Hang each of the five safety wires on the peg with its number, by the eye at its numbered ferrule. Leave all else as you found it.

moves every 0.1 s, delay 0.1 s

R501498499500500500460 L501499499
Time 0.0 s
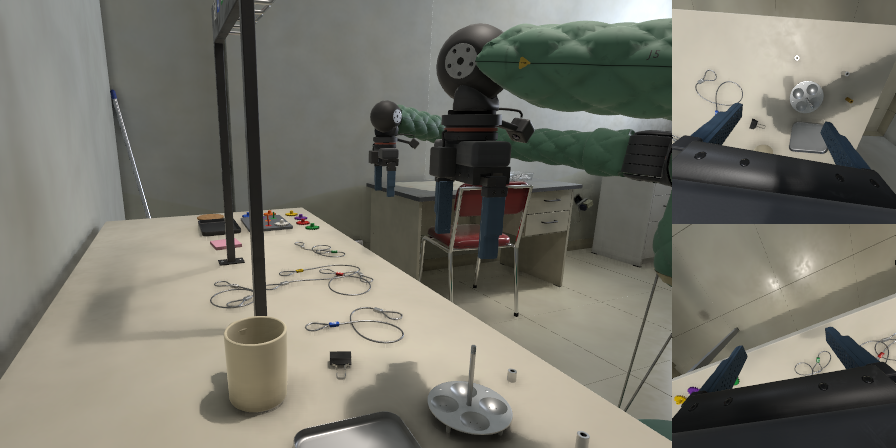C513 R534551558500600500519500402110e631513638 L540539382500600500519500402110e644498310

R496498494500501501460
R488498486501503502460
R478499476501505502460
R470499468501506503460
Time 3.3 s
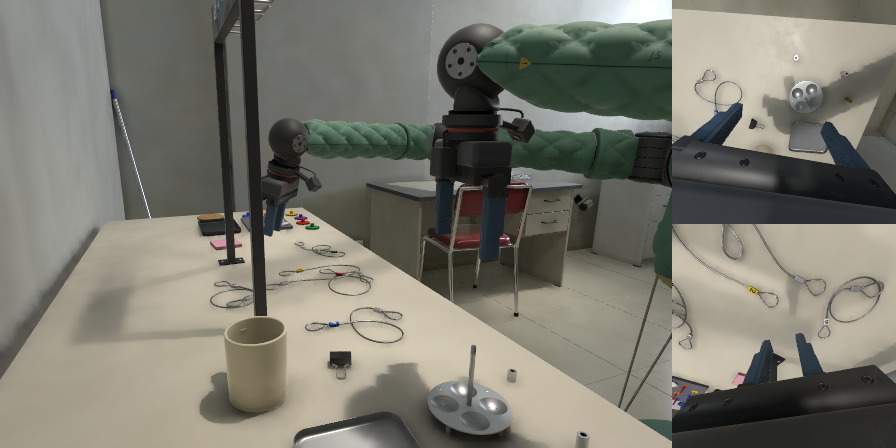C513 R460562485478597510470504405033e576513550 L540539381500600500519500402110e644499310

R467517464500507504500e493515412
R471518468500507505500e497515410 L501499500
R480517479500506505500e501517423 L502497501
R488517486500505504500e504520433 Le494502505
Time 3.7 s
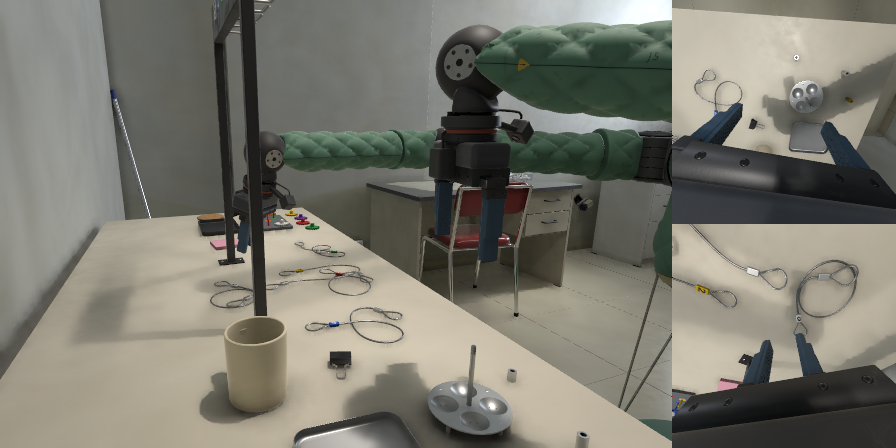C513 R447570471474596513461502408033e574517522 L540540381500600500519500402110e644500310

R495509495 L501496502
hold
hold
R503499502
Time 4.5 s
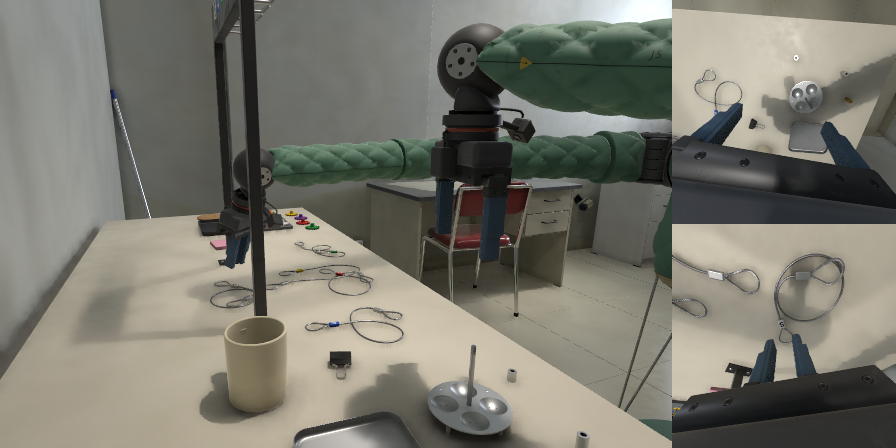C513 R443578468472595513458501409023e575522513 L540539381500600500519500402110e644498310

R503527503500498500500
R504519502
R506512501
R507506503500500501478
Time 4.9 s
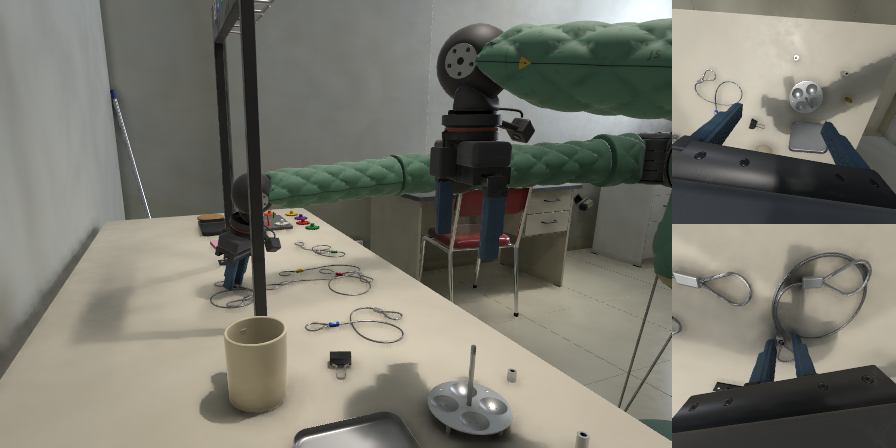C513 R441588469472595512460500408023e575527509 L540539381500600500519500402110e644498310

R507507503
L499500502
hold
L500499501
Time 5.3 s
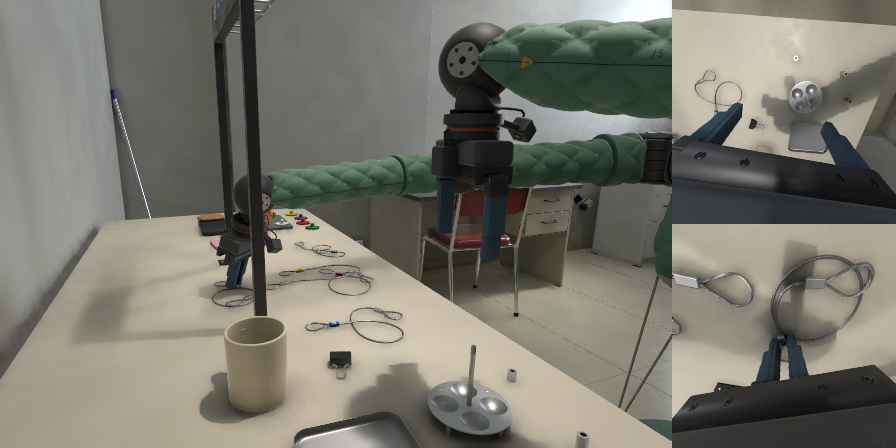C513 R442588469471595512460500408009e575527511 L540539381500600500519500402110e644498310

hold
hold
hold
R507499502
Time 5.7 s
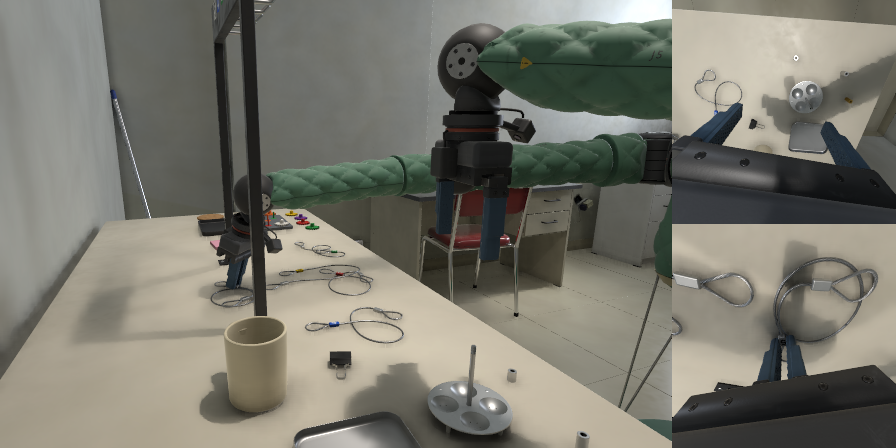C513 R442588469471595513460500408009e575527511 L540539381500600500519500402110e644498310

R511493503
R514484506499499501500
R517475508498497503500e497489537
R519466508497496504500
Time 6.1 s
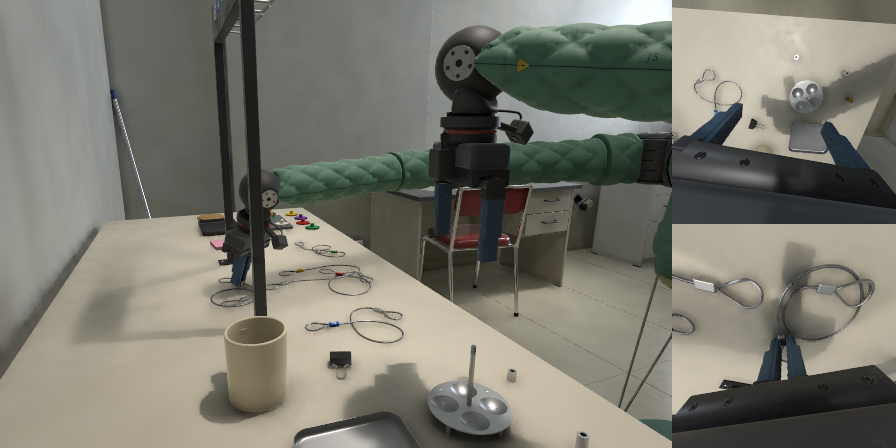C513 R446584470469594512462499408009e574523528 L540539381500600500519500402110e644498310

R523459508497493506500
R525458508496491509500
R526454509496490511500
R527452510496490511500e511485551
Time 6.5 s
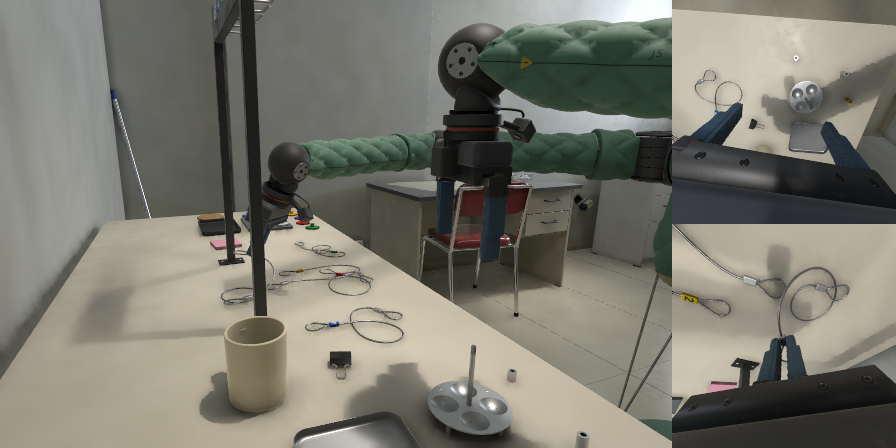C513 R456566473456590503474490404009e577515555 L540539381500600500519500402110e644498310

R527452509497490511500e512485544
R527452509497490512500e512488540
R528453508498490512500e514491538 L501499500
R527452508498491512500e514491534
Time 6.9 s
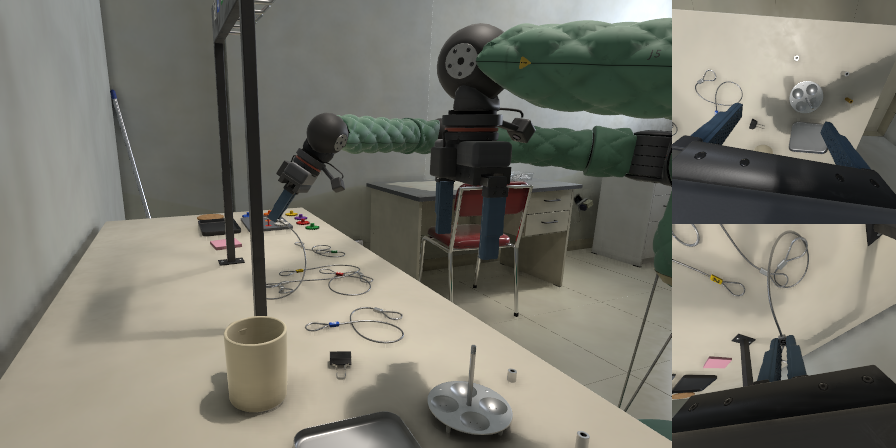C513 R467547477442581493490484402009e584508576 L540539381500600500519500402110e644498310

R527451508498491513500e514492532
R526452507499491513500e515492530
R526450507500491514500e514491526
R525451506500492513500e514493524
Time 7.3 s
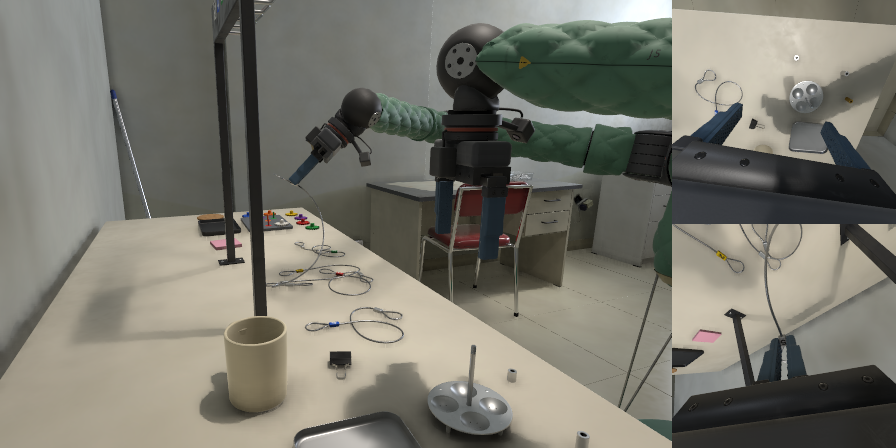C513 R477527480428568483507482402009e591502591 L540539381500600500519500402110e644498310

R523450506500493514500e513493521
R522449504500493514500e512493518
R520446503500493514500e511493515
R517446503500493514500e509494512
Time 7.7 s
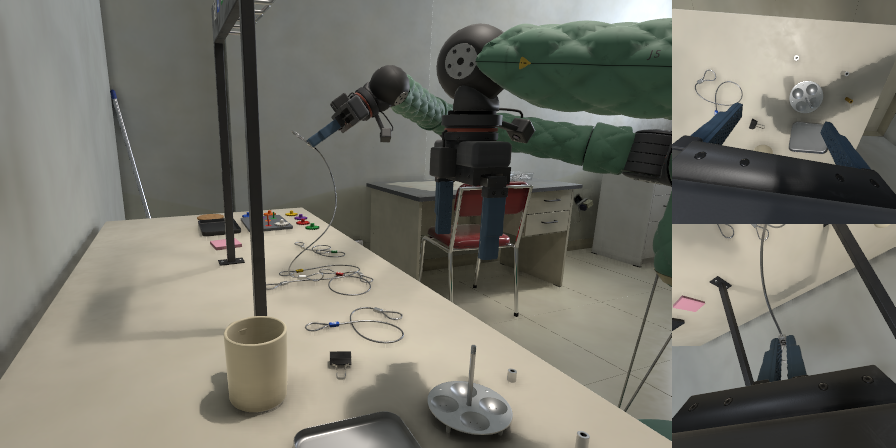C513 R486506482418552475520485403009e598498601 L540539381500600500519500402110e644498310

R512445501501494515500e507492508
R508443500501494516500e504491503
R503444497501495515500e500492497
R498447496501496515500e498492494
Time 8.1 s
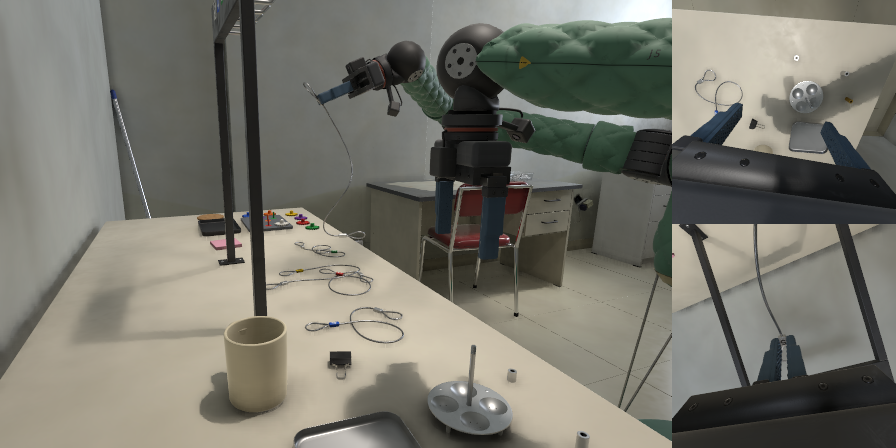C513 R490483482411534468531492405009e602493605 L540539381500600500519500402110e644498310

R495455495502496514500
R494464496501497512500
R496479497500498507500
R499491499500499503500
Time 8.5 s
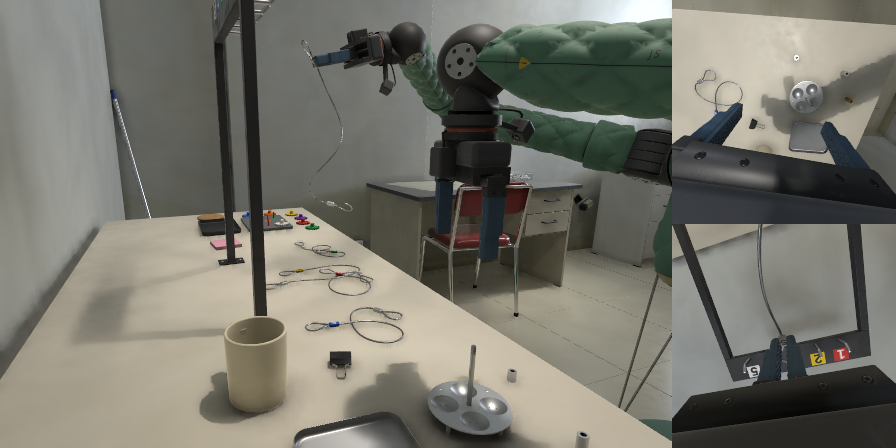C513 R487468481409520465536499407009e601491604 L540539381500600500519500402110e644498310

hold
hold
hold
hold
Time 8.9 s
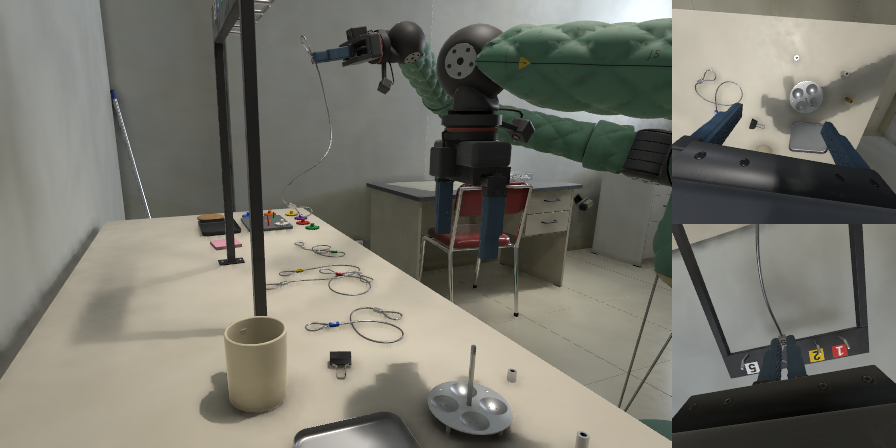C513 R487468481409519465536499407009e601491604 L540539381500600500519500402110e644498310

R501498499
R502498497
hold
hold
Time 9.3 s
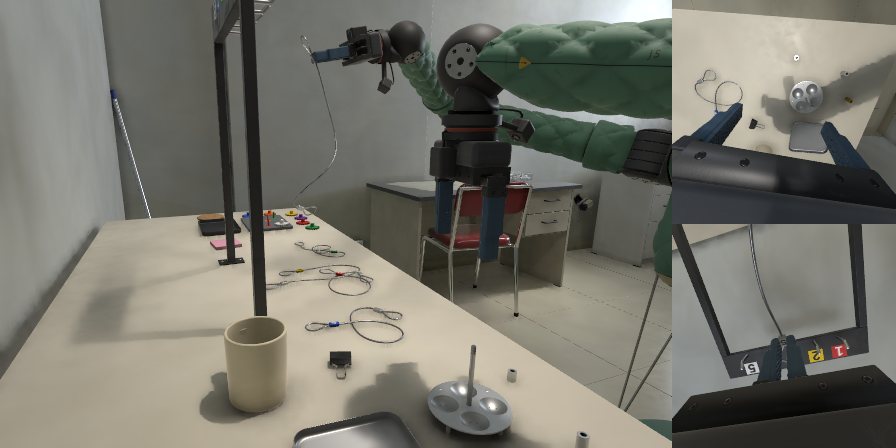C513 R487468480409519465536499407009e601491603 L540539381500600500519500402110e644498310

hold
hold
hold
hold
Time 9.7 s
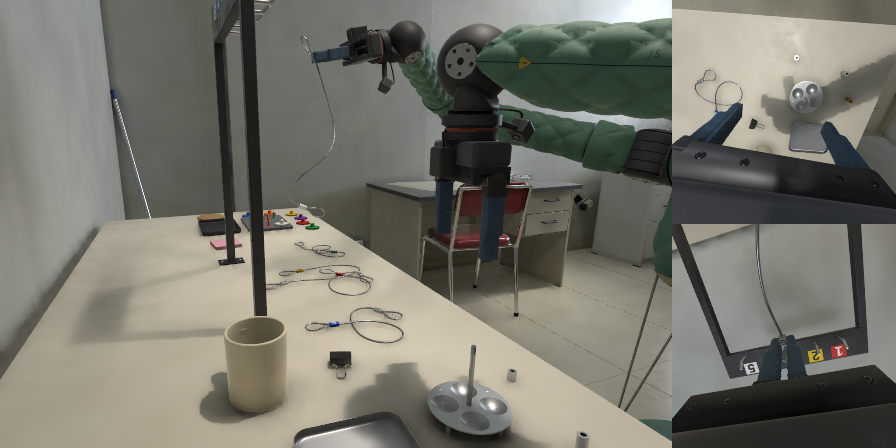C513 R487468480409519465536499407009e601491603 L540539381500600500519500402110e644498310

hold
hold
hold
hold
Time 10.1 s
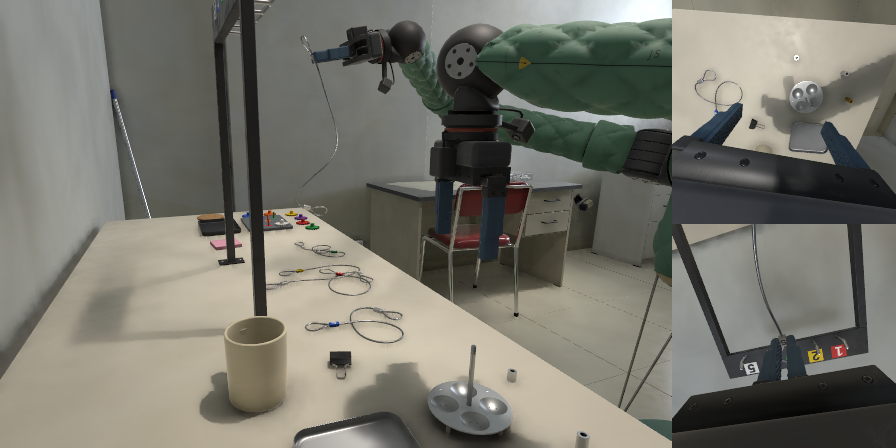C513 R487468480409520465536499407009e601491603 L540539381500600500519500402110e644498310

hold
hold
hold
hold
